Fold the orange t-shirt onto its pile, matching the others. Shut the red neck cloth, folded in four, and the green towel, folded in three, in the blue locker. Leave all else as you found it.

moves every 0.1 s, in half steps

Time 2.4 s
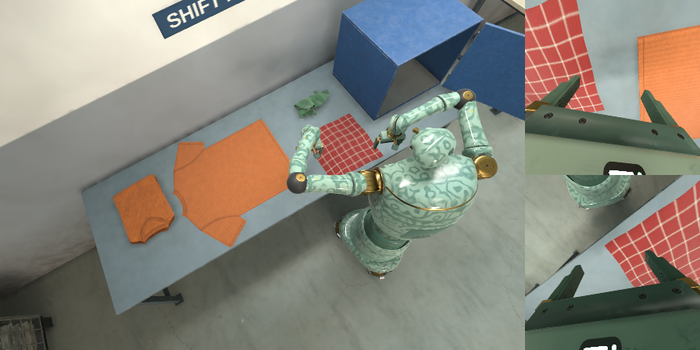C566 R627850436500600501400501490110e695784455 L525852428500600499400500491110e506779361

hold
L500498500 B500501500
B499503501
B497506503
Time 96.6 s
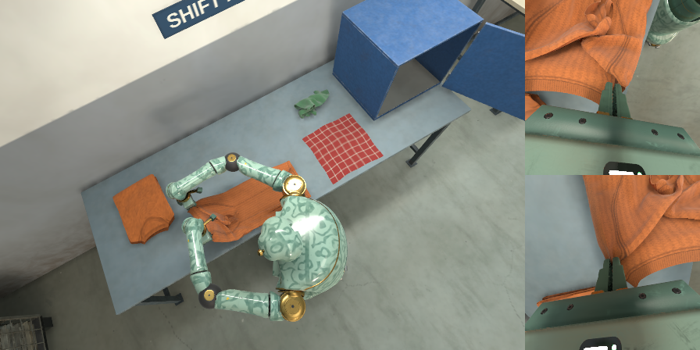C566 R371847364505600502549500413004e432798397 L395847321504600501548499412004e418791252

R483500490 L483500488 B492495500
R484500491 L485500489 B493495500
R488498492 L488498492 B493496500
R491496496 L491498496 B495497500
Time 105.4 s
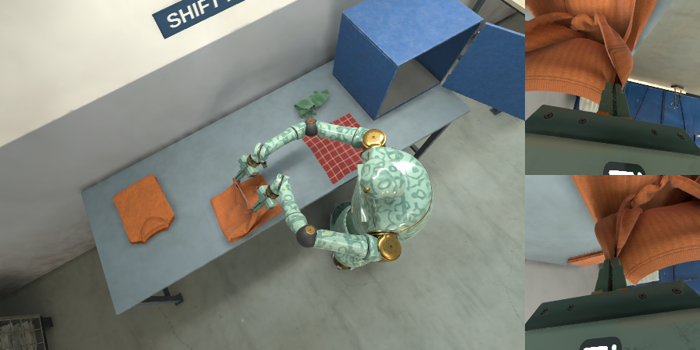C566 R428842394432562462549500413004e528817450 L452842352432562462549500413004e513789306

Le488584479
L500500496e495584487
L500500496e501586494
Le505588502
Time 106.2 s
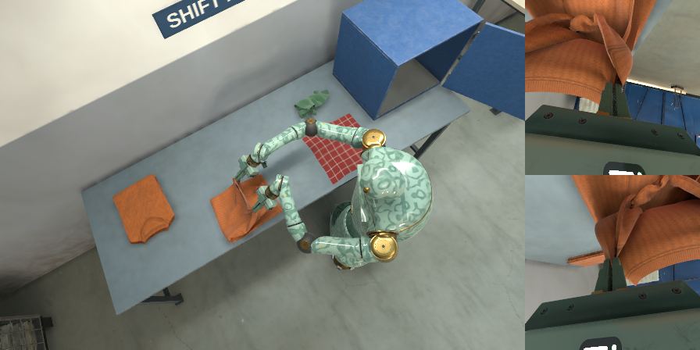C566 R428842394432562462549500413004e528817450 L452842352432563462548500412004e515824306

Le529566533
Le531556534
Le532550536
L503500499e534544537
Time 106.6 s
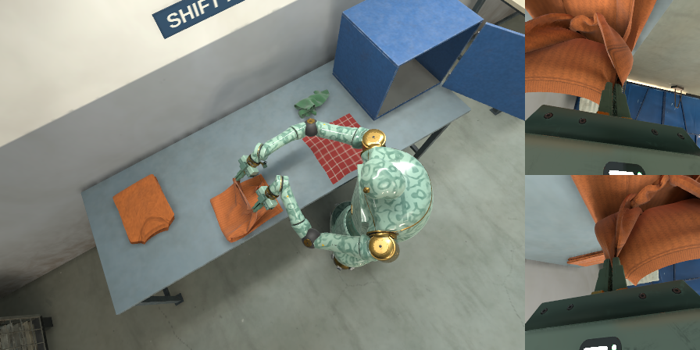C566 R428842394432562462549500413004e528817450 L451842352432563462548500413004e521836314

Le533538539
R502500501 L503502499e532532536
R507504503499500502500 L508506501e523524521
R515510507 L515510505498500504500e516520509
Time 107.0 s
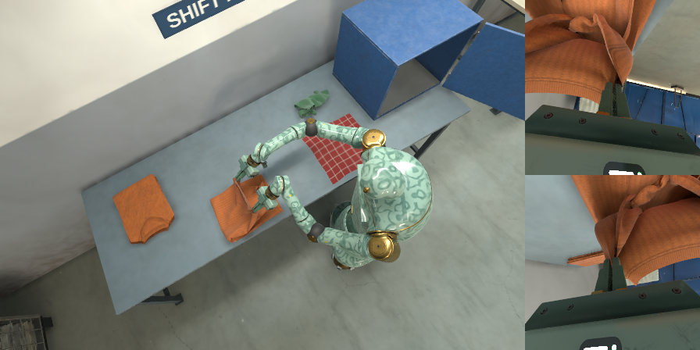C566 R428842394431562462549500413004e528817451 L452843352432562462549500413004e527843321

R526520512498500504500 L526518512498500505500
R533528515497500507500 L533528515495500506500
R538532517496500509500 L538534517495500506500
R540538518495500506500 L540538518495498506500
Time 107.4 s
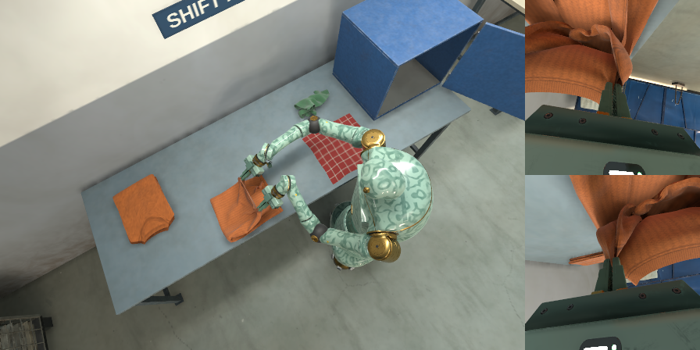C566 R434848397429558461549501413004e534823459 L458848355429558461548500412004e532849321

R538540517495500506500 L538540517495498506500
R536540518497502507500 L536542516497500507500
R536542518498500505500 L536542516498500505500
R536544516498500504500 L536544516498500504500e523522497
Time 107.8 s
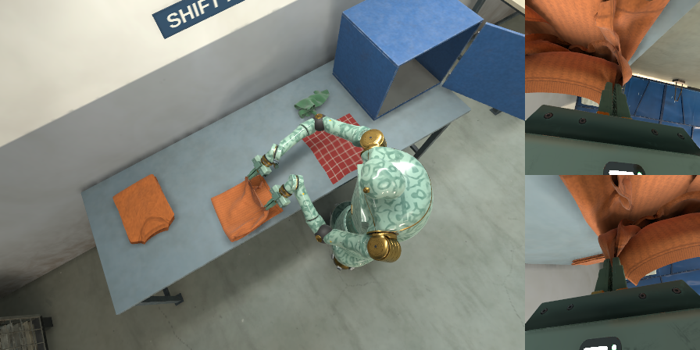C566 R442857401426553459548500413004e542829465 L466857358426554459549500413004e538856322

R534546517498500504500 L536546518497500503500e521520496
R530546516 L535548516
R528544515499500502500 L531544514499500502500
R527540512499500502500 L527540512499500502500
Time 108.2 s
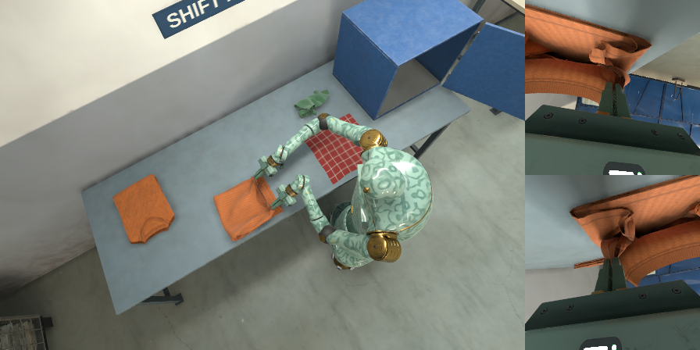C566 R448866404425552459548500413004e549835469 L472866362425552458548500413004e543860322

R520532509499500502500 L520532509
R513522506499500502500 L512522508
L507510503
R502502501
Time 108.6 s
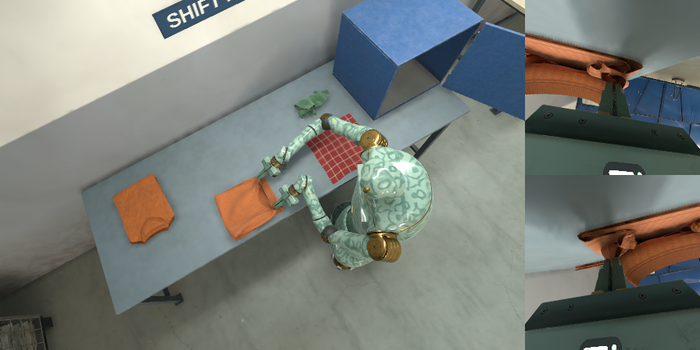C566 R452873406424550458549500413004e552837471 L476872364425551458548499412004e545862322

hold
hold
hold
R502498501 L501500498499500502500
R502498501499500502500 L503498499498500504500
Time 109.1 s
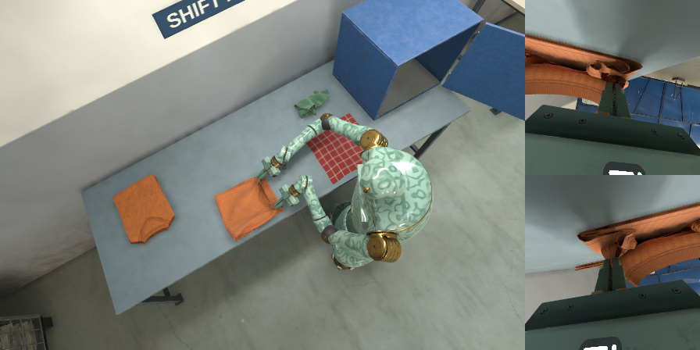C566 R452872406424550458549500413004e552837471 L476873364424550458548500412004e545862322

R503496503498500505500 L504496502498500505500
R505494504493502510500 L505494502496500509500
R506492505492502512500 L505494502493500515500
R506492505492500514500 L507494503491498516500
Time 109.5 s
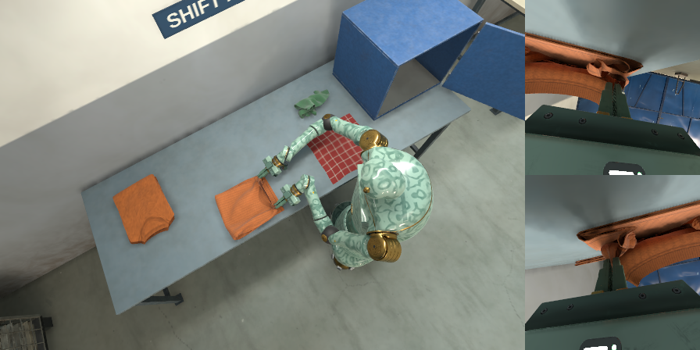C566 R452872407421544457548500412004e555840471 L477872364421544457548500412004e546863321

R507492508491500516510 L507494503491498516510
R508496510493500510509 L513498501495500511509
R510500511498500505511 L515500500498500504511
R508500510 L516500498500500500500e504504495
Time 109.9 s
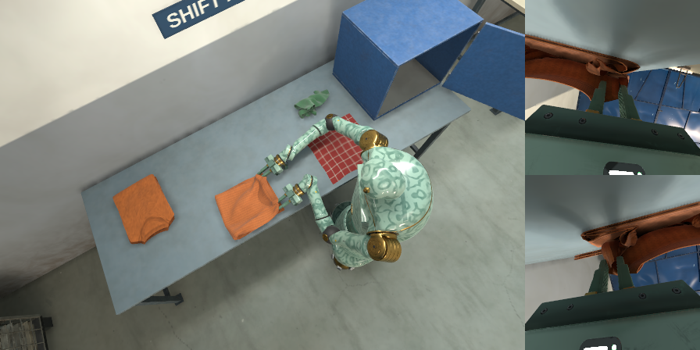C566 R454871409418536455548500412025e559842473 L479871365419536455549500413025e547864322

R508502512501500498519 L516500498501500498513
R507500510502500496500 L512500497
R504498506502500496505 L510500498502500496504
R502498505 L505498498
